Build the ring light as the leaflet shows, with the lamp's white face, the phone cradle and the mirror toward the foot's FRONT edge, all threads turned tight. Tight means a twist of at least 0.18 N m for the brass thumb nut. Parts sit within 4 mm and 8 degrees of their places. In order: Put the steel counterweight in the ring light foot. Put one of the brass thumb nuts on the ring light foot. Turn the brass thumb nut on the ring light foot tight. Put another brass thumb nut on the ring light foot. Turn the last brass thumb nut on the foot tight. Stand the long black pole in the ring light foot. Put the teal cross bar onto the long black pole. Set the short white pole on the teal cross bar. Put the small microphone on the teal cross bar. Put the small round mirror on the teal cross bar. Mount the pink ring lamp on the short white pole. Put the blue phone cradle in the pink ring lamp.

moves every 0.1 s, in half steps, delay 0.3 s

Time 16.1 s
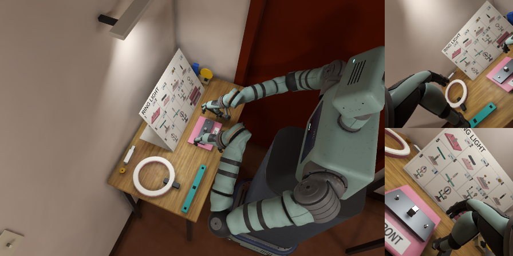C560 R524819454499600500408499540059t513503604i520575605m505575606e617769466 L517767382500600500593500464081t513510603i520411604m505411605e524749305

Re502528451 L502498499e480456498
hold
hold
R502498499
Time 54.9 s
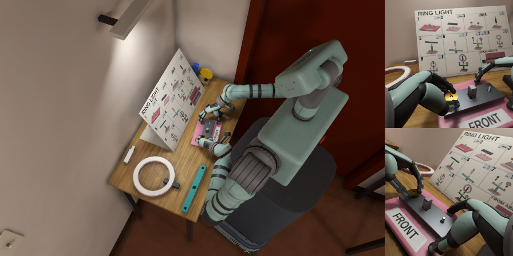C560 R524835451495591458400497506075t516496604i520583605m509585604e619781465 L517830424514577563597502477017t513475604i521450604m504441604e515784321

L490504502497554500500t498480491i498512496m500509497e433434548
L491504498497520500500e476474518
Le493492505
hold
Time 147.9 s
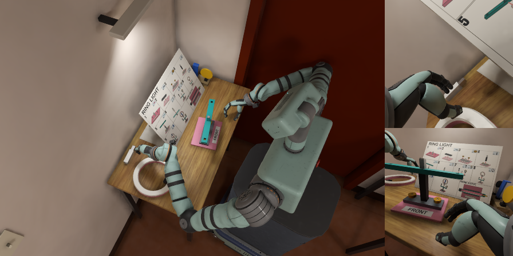C560 R551828455472579446410498543034t513516605i520562605m506563605e653771481 L442824401478597511591525466038t513486604i520435605m505436605e499802318

L471526503
L490512500500500503500
hold
hold
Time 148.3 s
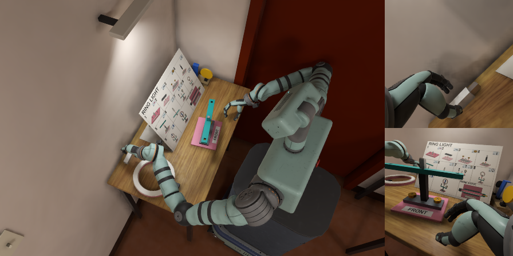C560 R551829455472579446410498543034t513516605i520562605m506563605e653771481 L427829403472596510590530467038t513486604i520435605m505436605e494797324

L497514500502502499500
L491530502500502497500
L490530503
L493524501
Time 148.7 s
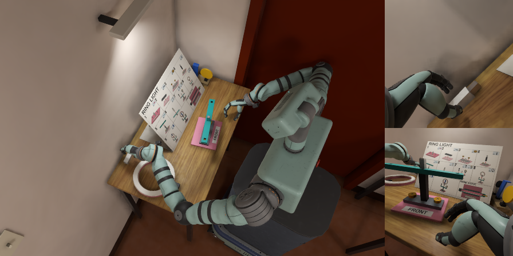C560 R551828455472579446410498543034t513516605i520562605m506563605e653771481 L426830403472595510589530467038t513486604i520435605m505436605e494796324

L499512498
hold
Lt500501500
hold
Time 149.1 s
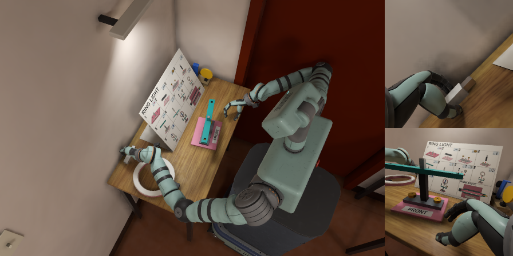C560 R551828455472579446410498543034t513516605i520562605m506563605e653771481 L424836404473596510590529466038t513485604i520435605m505436605e494796327

Lt500498500i500502500m500503500
Lt500496500i500504500m500505500
L500502497
Lt500496500i500504500m500505500
Lt500497500i500504500m500505500
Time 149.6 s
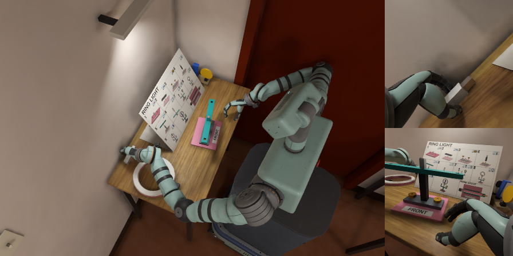C560 R551829455472579446410498543034t513516605i520562605m506563605e653771481 L424837404473596510590529466036t513485604i520436605m505437605e494796327

Lt500497500i500504500m500505500
Lt500497500i500504500m500505500
Lt500497500i500504500m500505500
Lt500497500i500504500m500505500
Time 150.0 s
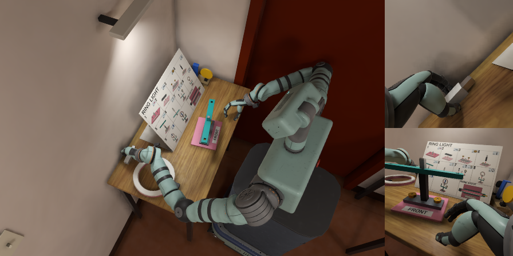C560 R551829455472579446410498543034t513516605i520562605m506563605e653771481 L424837404473596510590529466026t513480604i520441605m505443605e494796327

Lt500502500i500504500m500499500
Lt500497500i500501500m500502499
Lt501488497i499504499m499506497
Lt501480494i499508497m499511495
Lt502478492i499510497m499512495
Lt502478493i499510497
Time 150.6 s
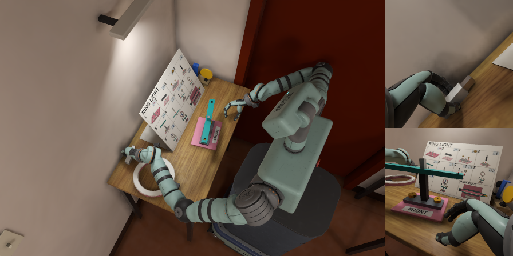C560 R551829455472579446410498543034t513516605i520562605m506563605e653771481 L424837404473596510590529466021t513479604i520445605m506446606e494796327

hold
hold
hold
L506474495503500500500
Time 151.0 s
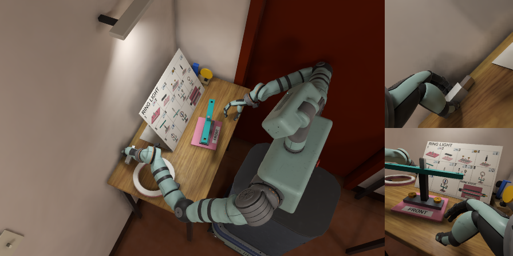C560 R551829455472579446410498543034t513516605i520562605m506563605e653771481 L424837404473596510590529466018t513477604i520446605m505447605e494796327

L515448490507500499500
L536432478517500496500e500506450
L557428466525500492500
L568428459529498491500
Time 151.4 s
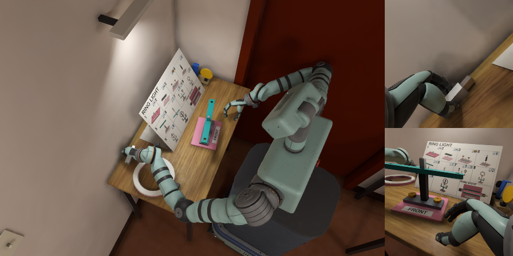C560 R551829455472579446410498543034t513516605i520562605m506563605e653771481 L425835404473596511590529466017t513477604i520446605m505447605e494797326

L573430463531498490500
L575432472531500490500
L577436480532500492500
L580440490534498490500e535524473
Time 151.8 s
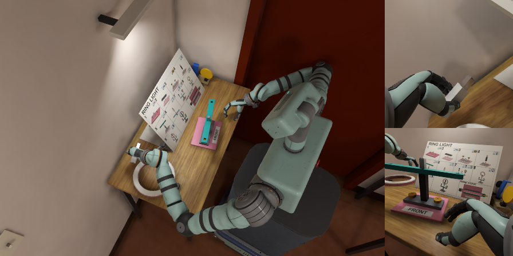C560 R551829455472579446410498543034t513516605i520562605m506563605e653771481 L434822399476594524591530471017t513477604i520446605m505448605e497800313

L584444498534498490500
L589446507534500490500
L590448514534500490500
L590452521534498490500t501479492
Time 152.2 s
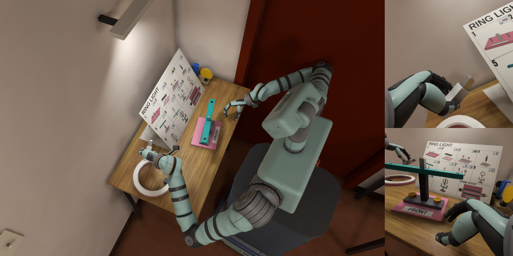C560 R551829455472579446410498543034t513516605i520562605m506563605e653771481 L453806395482586548593530480017t513477604i520446605m505448605e505806304

L593454527535498489500e552536532
L593454527535500489500
L593456527534500490500
L588462531534500490500
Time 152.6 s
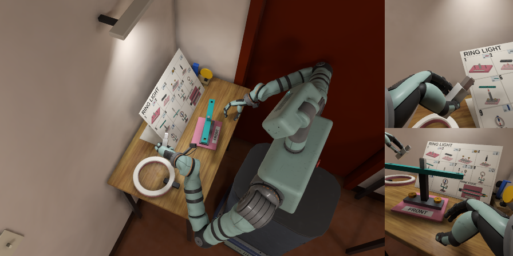C560 R551829455472579446410498543034t513516605i520562605m506563605e653771481 L472795398487572568595528489017t513477604i520446605m505448605e515813307

L583466538536500491500e547518531
L577476546536500491500e514506517
L572484552535500489500e503500516
L567492559535500489500e501498523
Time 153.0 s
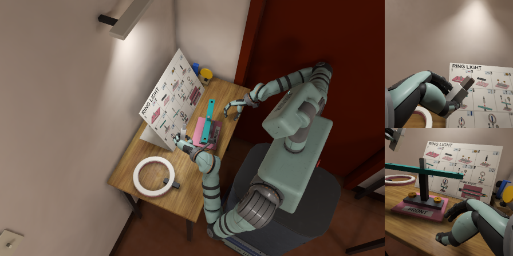C560 R551829455472579446410498543034t513516605i520562605m506563605e653771481 L492785406491553584597522496017t513477604i520446605m505447605e529820315

L562500565536500491500e517502530
L554510572536500491500e533506537
L546518571534500490500e539506538
L533528553525500492500e533504524
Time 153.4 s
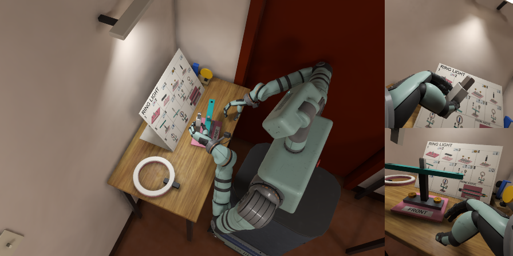C560 R551828455472579446410498543034t513516605i520562605m506563605e653771481 L507781416493532594599516502017t513477604i520446605m505447605e532821321

L521534532515500496500e532504507
L509524514507500499500e521504501
hold
hold
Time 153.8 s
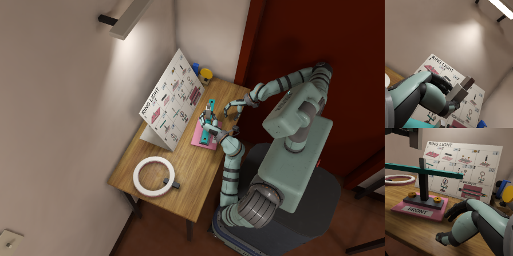C560 R551829455472579446410498543034t513516605i520562605m506563605e653771481 L519785433494506600600508506017t513477604i520446605m505447605e540822328

hold
hold
hold
L502496496
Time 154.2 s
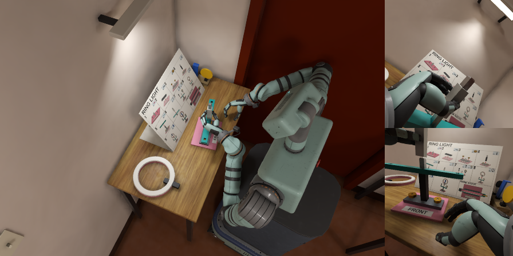C560 R551829455472579446410498543034t513516605i520562605m506563605e653771481 L520788435494503600600507506017t513477604i520446605m505447605e543823328

L501496494
hold
hold
hold
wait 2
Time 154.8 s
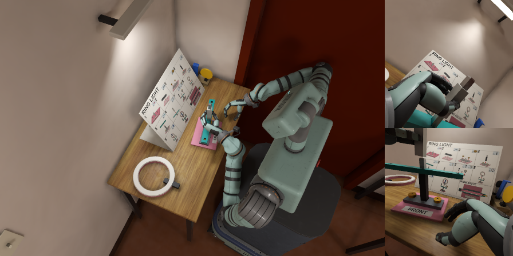C560 R551829455472579446410498543034t513516605i520562605m506563605e653771481 L520788435494503600600507506017t513477604i520446605m505447605e543823328

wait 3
L500498497504502499500t500479492i498510496m500510496
L499498498507504499500
L497498500507506499500
L499498498506504501500
L502498499503502500500
L502500499
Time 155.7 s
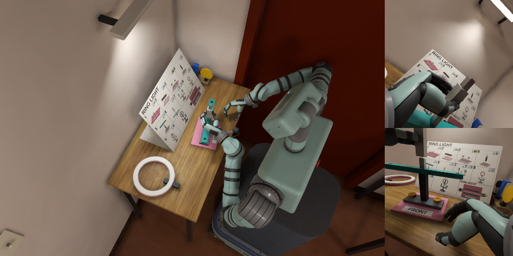C560 R551829455472579446410498543034t513516605i520562605m506563605e653771481 L520788435496500600600507504017t511477604i519447604m505447605e542823327

L500500497
L500502497t503478492i500509497
L500504497
L500506497
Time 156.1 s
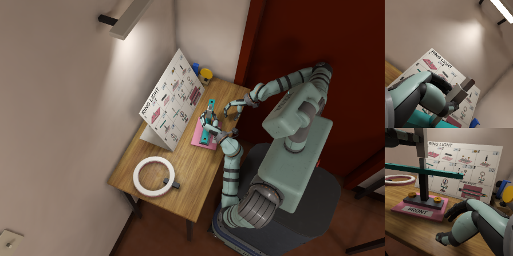C560 R551829455472579446410498543034t513516605i520562605m506563605e653771481 L519789436498498600600506503017t511477604i519447604m505447605e541823326

L500510497
L500514497
L500516497
L500518497
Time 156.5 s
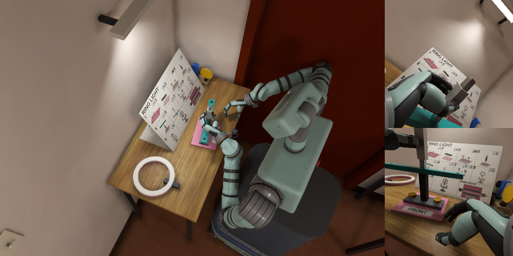C560 R551829455472579446410498543034t513516605i520562605m506563605e653771481 L519790435498498600600506502017t511477604i520447604m505447605e542823326

L500518497
L500516497e496500495
hold
L500500497t503478492
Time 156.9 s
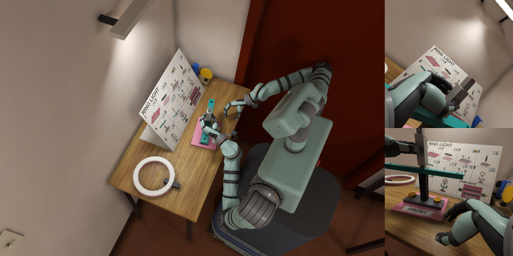C560 R551829455472579446410498543034t513516605i520562605m506563605e653771481 L519794435498498600600506502017t512477604i520447604m505447605e542823324

hold
hold
R487470521502514499500t500498500i500503500m500502500 Lt501483495i498507498m500508497
R470442545505530496500t500495500i500505500m500505500 Lt500494498i499502499m500503499
